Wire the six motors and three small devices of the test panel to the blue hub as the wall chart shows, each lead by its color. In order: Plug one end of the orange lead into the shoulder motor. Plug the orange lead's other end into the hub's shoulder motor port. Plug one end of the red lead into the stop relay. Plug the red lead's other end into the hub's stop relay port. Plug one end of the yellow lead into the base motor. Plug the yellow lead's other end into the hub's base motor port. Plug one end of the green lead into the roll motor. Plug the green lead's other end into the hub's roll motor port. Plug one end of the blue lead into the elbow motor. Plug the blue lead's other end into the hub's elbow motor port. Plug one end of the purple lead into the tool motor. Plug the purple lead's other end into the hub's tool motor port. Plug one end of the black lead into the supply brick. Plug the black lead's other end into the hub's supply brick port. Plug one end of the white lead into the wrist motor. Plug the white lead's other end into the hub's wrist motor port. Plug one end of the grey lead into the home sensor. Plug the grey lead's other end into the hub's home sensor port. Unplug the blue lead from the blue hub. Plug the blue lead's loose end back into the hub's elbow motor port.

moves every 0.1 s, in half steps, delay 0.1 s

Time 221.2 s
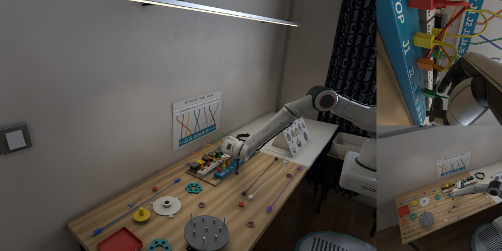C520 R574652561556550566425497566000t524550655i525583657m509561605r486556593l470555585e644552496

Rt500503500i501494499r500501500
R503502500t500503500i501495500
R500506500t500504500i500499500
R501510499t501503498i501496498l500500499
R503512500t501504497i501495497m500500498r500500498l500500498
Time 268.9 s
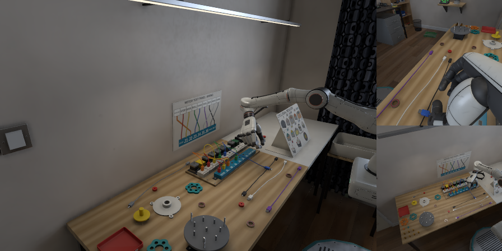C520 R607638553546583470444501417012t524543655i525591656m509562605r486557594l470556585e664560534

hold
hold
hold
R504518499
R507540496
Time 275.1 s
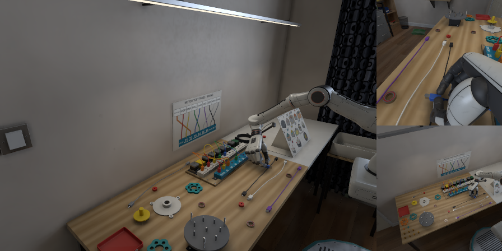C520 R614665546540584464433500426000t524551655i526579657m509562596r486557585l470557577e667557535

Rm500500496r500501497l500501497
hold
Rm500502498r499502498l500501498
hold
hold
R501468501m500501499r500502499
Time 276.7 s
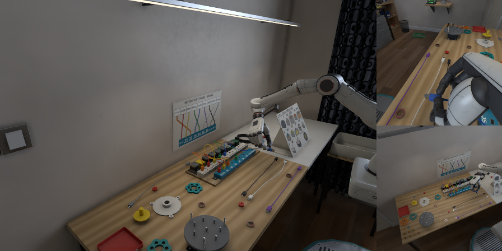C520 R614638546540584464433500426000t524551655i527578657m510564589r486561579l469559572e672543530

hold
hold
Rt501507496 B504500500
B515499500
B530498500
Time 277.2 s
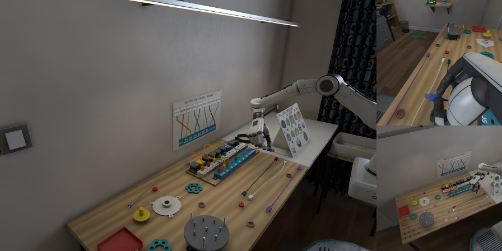C520 R614638546540584463433500426000t524551655i526579657m510564589r486561579l469559572e671543530

B542497500
B543497500
B534497500
B518499500
hold
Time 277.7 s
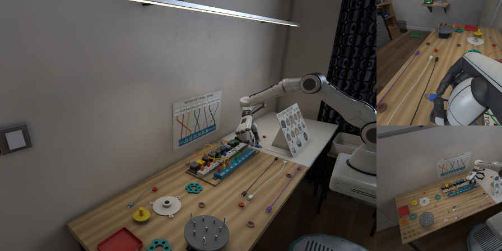C520 R599639560540584463433500426000t524550655i526578657m510564589r486561579l469559572e657543543

hold
hold
hold
hold
hold
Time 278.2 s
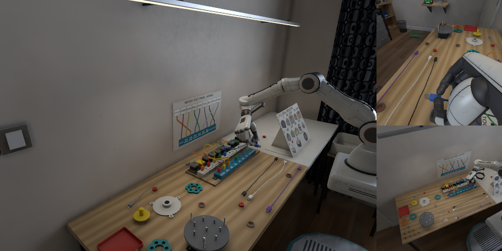C520 R599638560540584463433500426000t524550655i526578657m510564589r486561579l469559572e657543544

R500498500500494508500
R496498501499488518500
R492498503498480531500t502508496
R490498504496474538500t502510496i502491495
R490498504498470542500t502511495i502490494
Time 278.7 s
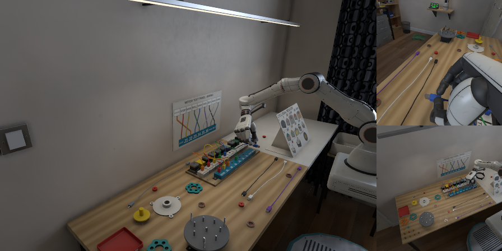C520 R597639561532589466440491421000t524550655i526578657m510564589r486561579l469559572e657543544

R487498504498470545500t501512495i502489494
R489498506496470547500t502514494i503488493
R489498506495470545500t502515493i503486492
R489500506495470545500
R489500506496468544500
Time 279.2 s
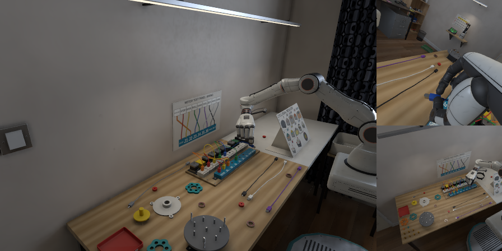C520 R592639562504595469470471409000t525551655i527579657m510564589r486561579l469559572e657544545

R489500506496468544500
R489500506496470547500
R489502506496470547500
R489502506496470544500
R489500506496470544500
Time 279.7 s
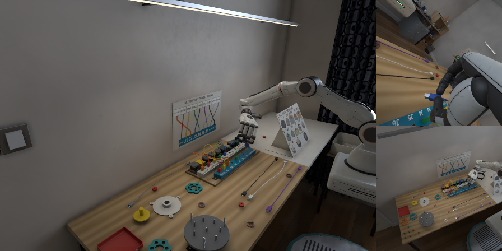C520 R586638564470587461517465408000t524551655i527579657m510564589r486561579l469559572e657549549

R489502506496468547500
R489502506498470545500
R487502507496470544500
R483504503496470547500
R474510492498472542500
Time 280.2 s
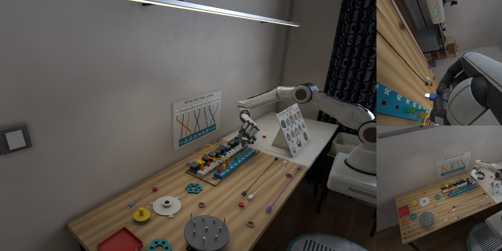C520 R582638565451570449552476418000t524551655i527579657m510564589r486561579l469559572e655559552

R451518461498480528500
R433530437499492513500
R440544439
R461548460503500500500
R481542479
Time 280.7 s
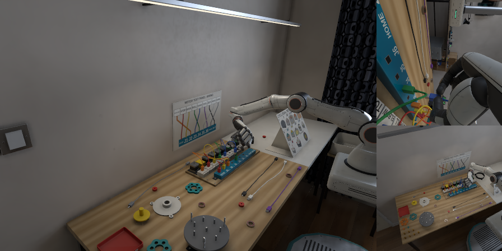C520 R568644555445555437571491430000t524551655i527579657m510564589r486561579l469559572e647571549

R490532490
R497516497
Rt502513494i502488493
Rt501511494i501489494
Rt501507496i500493496
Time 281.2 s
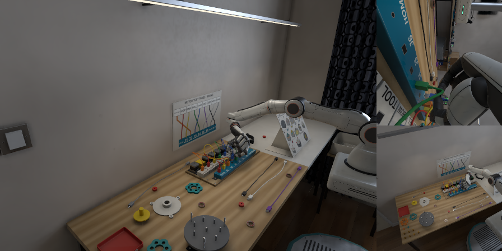C520 R565651552445555438571491430000t524551655i527579658m510564589r486561579l469559572e645576548

hold
hold
hold
hold
hold
R504504499497498506500
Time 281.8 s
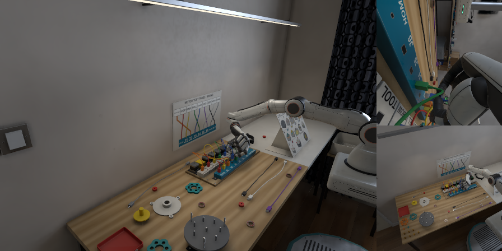C520 R565651552445555438570491430000t524550655i526579657m510564589r486561579l469559572e645576548

R504510499494498509500
R504514499494498509500t501508496
R501512499496498507500
R501510499
R501508499
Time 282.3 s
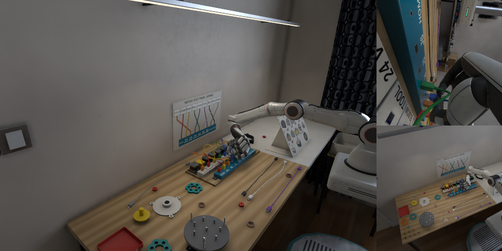C520 R565654552443550435572493431000t524550655i526579657m510564589r486561579l469559572e645580549

R501504499
R501504499
hold
R503502500
hold
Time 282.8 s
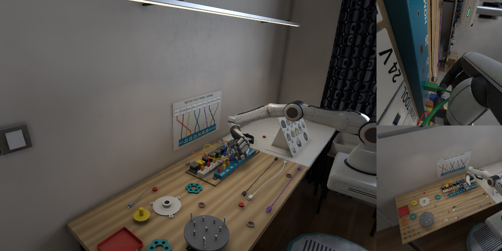C520 R565656552443550435572493431000t524551655i526579657m510564589r486561579l469559572e645582549

Ri502492496
Rt501509496i502491495
Rt501511495i502489494
Rt502513494i502488493
R500502497t502514493i503486492
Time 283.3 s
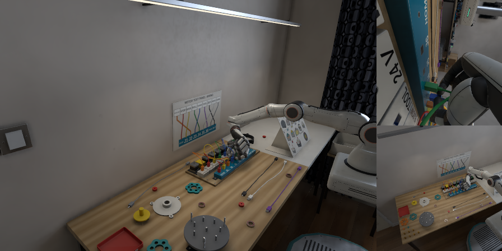C520 R565656552443550435572493431000t524551655i526579657m510564589r486561579l469559572e645582549

Rt502513494i503488493
R501504496t502514493i502486492
Rt502515493
R501504496
R501504496
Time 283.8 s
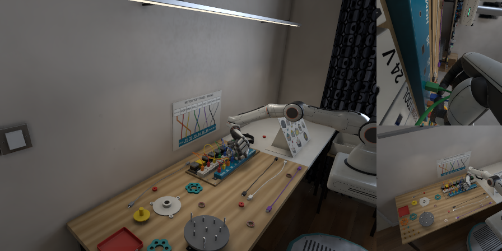C520 R565656552443550435572493431000t523551655i526579657m509564588r486561579l469559572e645582549

hold
R501506499
hold
R501508496
R501504496
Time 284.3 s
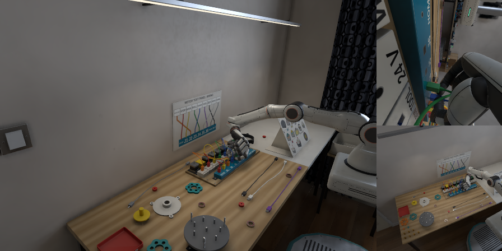C520 R565657552443550435572493431000t523551655i526579657m509564588r486561579l469559572e645583549

hold
hold
R501498496499498501500
R501494496t503511495i502490494m500499505r500499502l501499502
Rt502503497i501499497m500499508r500498506l501497508
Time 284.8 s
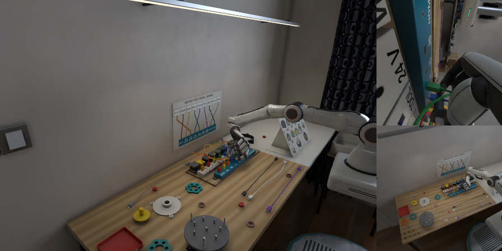C520 R565657552443550434573493432000t523551655i526579657m509564588r486561579l469559572e645583549

R501492499t501498499i499506499m499498514r500495510l500498508
R500488497i499507500m500499509r500497510l501498509
R497482494501498501500t500497501m500500506r500499507l501499506
R493480493501496504500m500500505r500500503
R490480493503494506500m500500504r500500502
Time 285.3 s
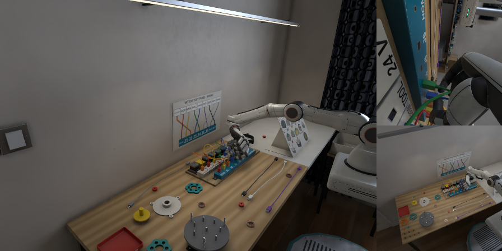C520 R564654551444550434574494433004t525549654i525586657m509562601r486557592l470555584e645582549

R496490496503494503500i500499500m500500503
R500496497
hold
hold
Rt500505500i501494500
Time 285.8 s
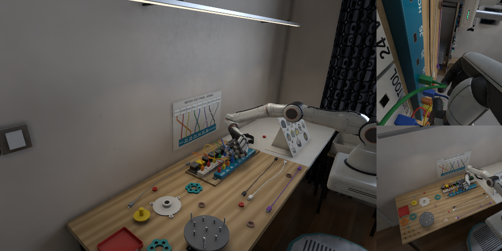C520 R563652550445550433576496435004t525548655i525585657m509562605r486557594l470555585e644583548

R503498497
R504500496t500505500i501494500
Rt500503500i501494500
R501500499t499503500i500494500
R500504500t500499499i500498499
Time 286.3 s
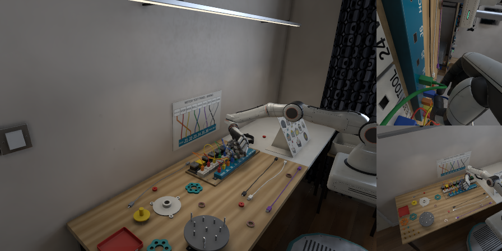C520 R563653550445550433576496435000t525553655i526578657m509562605r486557594l470555585e644582548

R500508500t500504498i500495497m500500499r500501499l500500499
R503510500i501495497m500500497r500501497l500500498
R503514500l500501497
R503516500m500500497r500500497
R504520499l501500498
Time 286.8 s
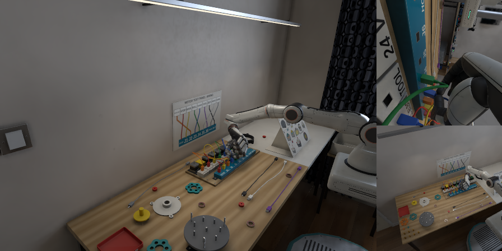C520 R562653550444549433576497435000t524555654i526576657m509562602r486558591l469556582e644584548

R506524500t501504498
R506528500i501494498m499500498r500501499
R506530500499500499500t501505498i501493498r500501499l500500499
R507530498i502492497m500500498r500501498l500501498
R499498499500500500500t501505498i502491496
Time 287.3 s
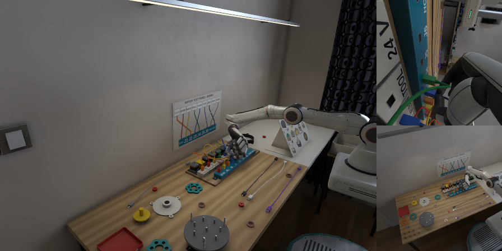C520 R562654551444550434575497434000t524557654i526578657m509562600r486558589l470556581e644586548

R497492500i502490496m500500498
Rt500506497i501490495r499500499
Ri501489495l501500499
Rt501507496m500500499r500500498
Ri502489494m500500498l500500499
Rt501506497i502491495m500500499
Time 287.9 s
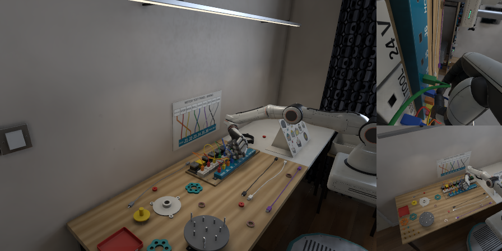C520 R562654551444550433575497434000t525557654i526577658m509562597r486558586l470557578e644586548

Rt500498499i500500497m500500503r500500503l500500502
R500494500t500488502i499510498m500500508r499501505l501499506
Rt499486501i498513499r499500505
R504484499t499488501i498513501m500499505r500500503l501499504
R508464500t500492500i499506501m500500502r500500502
R517444508497508500500t500495500i500501500r500499502
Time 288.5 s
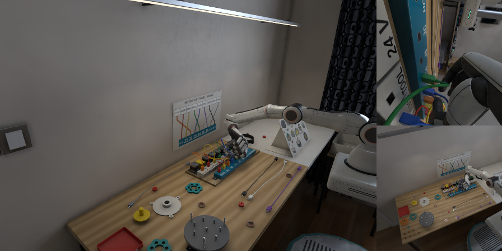C520 R562653551444550433575497434008t524546655i525588656m509562604r485558591l470556583e644584548

R531438519490522499500i500499500
R541440526486532497500r500499501
R546444525489538497500
R545450508493536499500t500501500
R545458482497530497500t500503500
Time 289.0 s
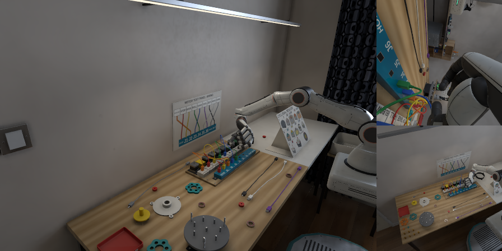C520 R567639556433546442562491422016t524539655i524591657m509562605r486557593l470555584e653559550

R543462461501526496500
R543464447508522497500t500502500
R542466440508522494500
R535476442494530486500
R528488446480538478500
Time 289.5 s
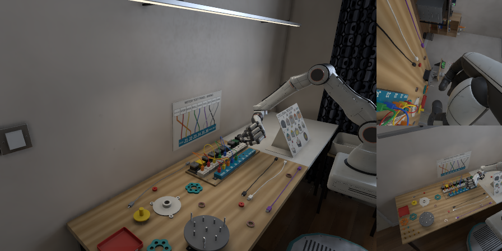C520 R579628548419548466535492407013t524542655i524591657m509562605r486557593l470555584e667529540

R518496453471538475500
R511498457466538475500
R509500462464538476500
R509502462464536476500
R511502460464536476500
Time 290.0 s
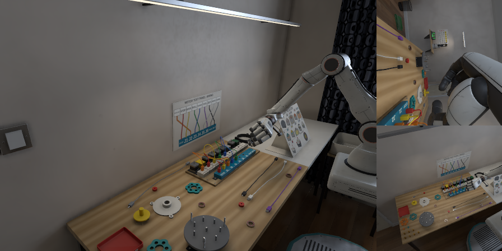C520 R583628536422560482494465407013t524542655i524591657m509562605r486557593l470555584e674518530

R512502459464538476500
R512500459464538476500
R511500460464538476500
R512502459466536475500
R511502457466536475500
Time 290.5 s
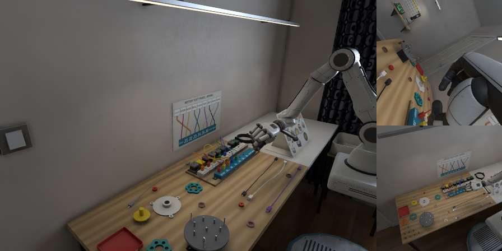C520 R586630526432572486453443433013t524542655i524591657m509562605r486557593l470555584e678512522

R506504456464538476500
R501504459466536478500
R491506461464536476500
R482508461464536476500
R480508461463536478500
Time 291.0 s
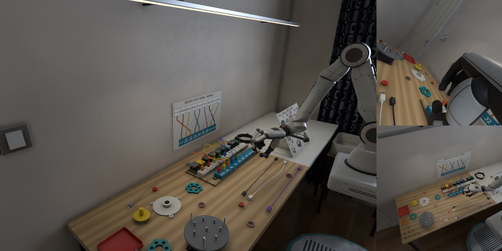C520 R587632514445582481422442475013t524542655i524591657m509562605r486557593l470555584e681506511

R477508461463536478500
R473510462464536479500
R471510461464536479500
R475508462464536479500
R480506461463538478500
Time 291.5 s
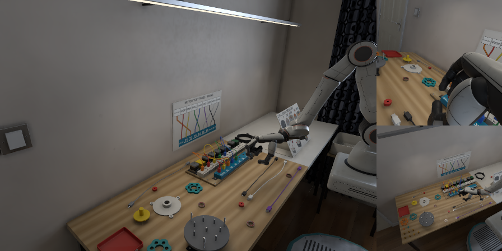C520 R581635504454583469411458517013t524542655i524591657m509562605r486557593l470555584e680505502

R482506461466538478500
R484504462467534479500
R485504469471528483500
R488502478479524488500
R493502485486516492500
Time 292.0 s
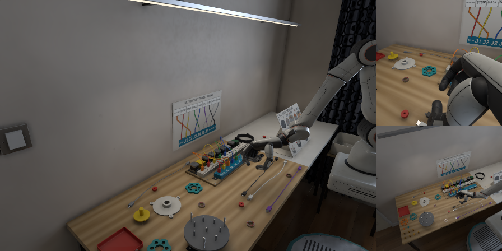C520 R576637492459579454419491558013t524542655i524591657m509562605r486557593l470555584e681503495

R496500490491510494500
hold
hold
hold
hold
hold
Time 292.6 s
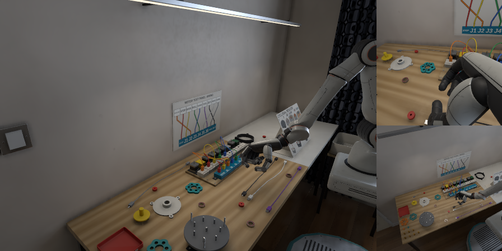C520 R574638490458577452424500565013t524542655i524591657m509562605r486557593l470555584e681503493

R500498503
hold
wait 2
B498500500
B488501500
B473501500
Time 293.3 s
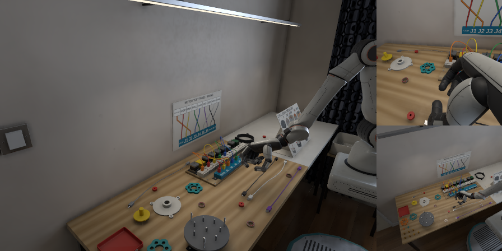C520 R574638490458577452424500565013t524542655i524591657m509562605r486557593l470555584e681503493

B458502500
R507496498 B450502500
B448503500
B454503500
B466502500
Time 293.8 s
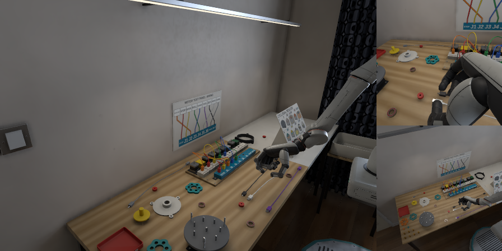C520 R591638476458577452424500565013t524542655i524591657m509562605r486557593l470555585e698503479

B482500500
hold
hold
hold
hold
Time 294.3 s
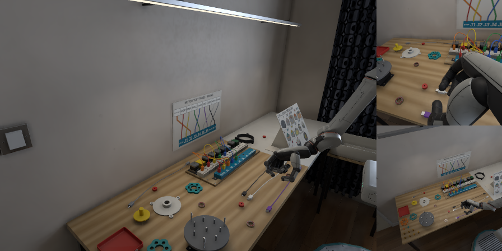C520 R598638470458577452424500566013t524542655i524591657m509562605r486557593l470555585e705503473

R503500500
R500518497
R497538494497500500500
R496564490
R494578489
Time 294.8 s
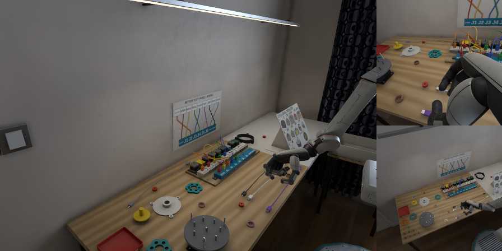C520 R597642469458577451424500565013t524542655i524591657m509562605r486557593l470555585e700505473

R496576487
R496564490
R498546493501502501500
R501530496
R501512499
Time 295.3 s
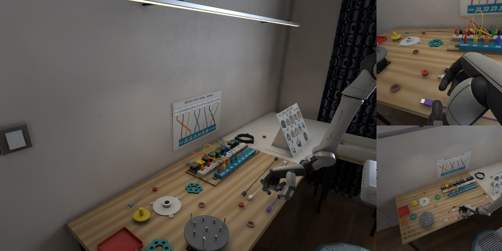C520 R595660466458577451424501565013t524542655i524591657m509562605r486557593l470555585e681516475

hold
hold
hold
R493502490
R483506480500498500500
R478514476
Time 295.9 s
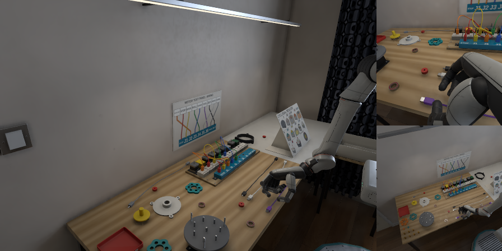C520 R595662466458577452425500566013t524542655i524591657m509562605r486557593l470555584e678518474

R483520480
R490526487
R496526496
R501522499
R503516500
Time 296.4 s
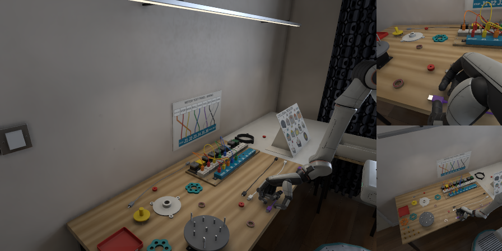C520 R590668461458577451424500565013t524542655i524591657m509562605r486557593l470555585e672523472

hold
hold
hold
Rt500504500i501495500
hold
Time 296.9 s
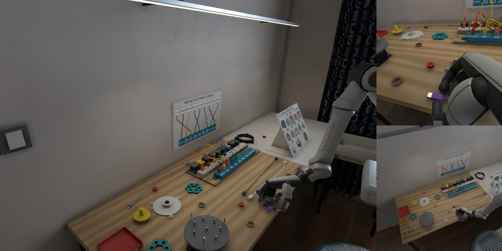C520 R590671461458577451424500565013t524542655i524591657m509562605r486557593l470555584e670525472

Rt500504500i501495500
Rt500503500i500495500
Ri500495500
Rt500503500i500495500
Rt500504500i501495500
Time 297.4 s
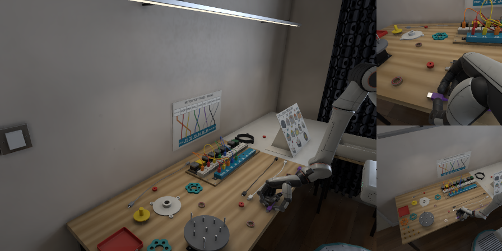C520 R590671461458577451424500565003t524548655i525582657m509562605r486557593l470555585e670525472

Rt500504500i501495500
Rt500501499i500498499
R503500500t500504497i500496497m500500498r500500498l500500498
R503494500i501495496m500500496r500500496l500500496
R503484500t500507497i501493497m500500495r500500496
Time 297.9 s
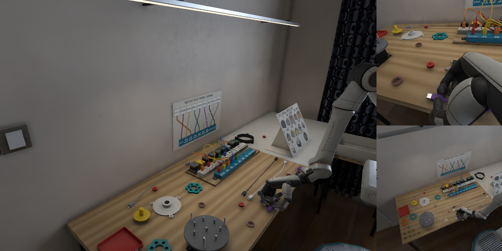C520 R590671461458577451424500565001t524549655i526580657m509562604r486557593l470555584e670525472

R501474501t501508497m500500495r500500496l501501496
R501468501i501493497m500500496r500500496l501501496
R501472501m500500496r500501496
Rm500500496r500501496l501501497
Rm500500496r500501496l500501497
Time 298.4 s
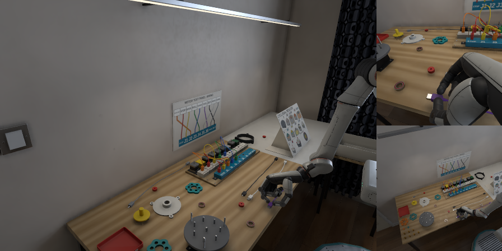C520 R590664461458577451424500565001t524549655i526580657m510562596r486557585l470557577e675520472

R501498499m500500496r500501496l500501497
Rm500500496l500501497
Rm500501497r499502498l500501498
R503496503500498500500
R503484508500494500500m500502498r499502499l500501499
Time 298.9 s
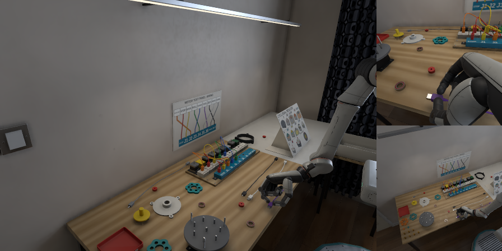C520 R590664461458577451424500565001t524549655i526580657m510562591r486559581l469558573e675520471

R504468513500490500500
R503452517501484501500t502508497i502492496r500502499
R505444521501480501500
R505442524500478500500
R505440524500478500500i501492496
